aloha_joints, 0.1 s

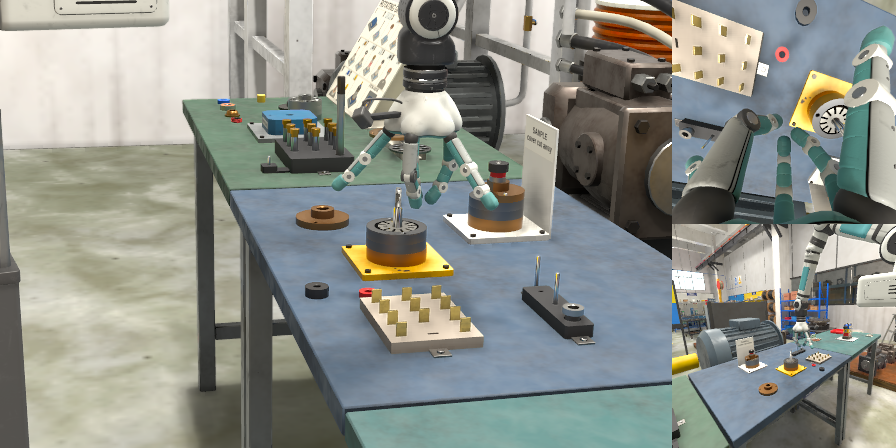R joints 16 50 111 1 19 -59, 510 -131 135, 0 0 -100, 74 67 0, 17, tips 0 -17 147, 109 -35 133, 10 13 147, -10 14 147, -111 -36 131. Torso joints 913. Base. Camera -222 -1446 542, 40 87 -29, 91 -41 2
[0.288, 0.876, 1.929, 0.013, 0.333, -1.031, 0.11, 0.000, -0.017, 0.147, 0.109, -0.035, 0.133, 0.010, 0.013, 0.147, -0.010, 0.014, 0.147, -0.111, -0.036, 0.131, 0.913, 0.000, 0.000, 0.000]

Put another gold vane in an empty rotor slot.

[0.375, 0.946, 1.876, 0.012, 0.318, -1.429, 0.11, 0.000, -0.016, 0.147, 0.113, -0.036, 0.129, 0.010, 0.014, 0.147, -0.011, 0.014, 0.147, -0.114, -0.037, 0.128, 0.913, 0.000, 0.000, 0.000]
